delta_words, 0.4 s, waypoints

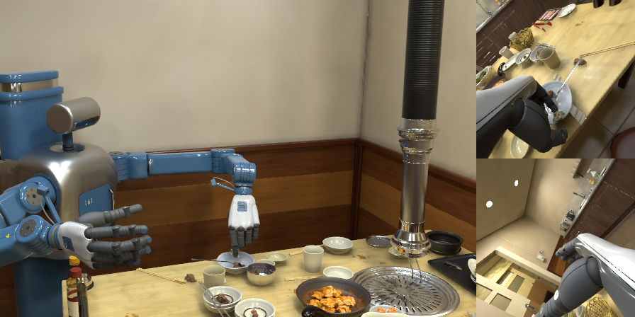R -232 449 1165, 95 -18 25, 25 1 -97, 136, tips 21 -16 175, 30 148 177, 6 149 178, -18 150 173, -40 147 146. L -3 794 1799, -3 99 17, 0 -17 99, 25, tips 22 -34 176, 21 -99 178, 9 -62 105, -14 -57 94, -30 -55 85. Camera 1568, 0 25 97, 100 -1 0

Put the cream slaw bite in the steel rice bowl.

R right 0 tipaway 0t500500500 L up 7 tipaway 11 tipleft 1 close 1t500500500i501501500m500500500r500500500l500500500
